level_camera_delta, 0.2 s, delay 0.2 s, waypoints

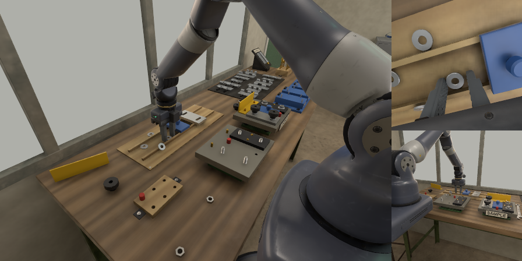R -93 426 620, 0 100 0, 59 0 81, 32. Base. Camera 438, 1 54 84, 100 -2 0

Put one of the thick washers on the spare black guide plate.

R497490499500500500469 B500500500
